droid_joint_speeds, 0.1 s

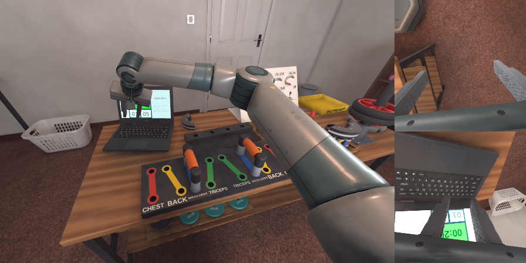R joints 100 9 -87 80 74 -73 85, 759 98 170, 50 24 -83, 10 94 33, 40. L joints 12 111 2 108 114 -97 17, 401 571 223, 0 0 -100, 0 100 0, 128. Torso joints 499. Base. Head -15 36. Camera 138 -21 500, 78 -22 -59, -27 -96 0

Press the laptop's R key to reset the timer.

[0.06, 0.04, 0.02, 0.14, 0.03, -0.06, 0.10, 0.50, -0.01, 0.00, 0.01, -0.01, 0.00, 0.00, 0.00, 0.00, -0.001, 0.000, 0.000, 0.00, 0.00, 0.00]
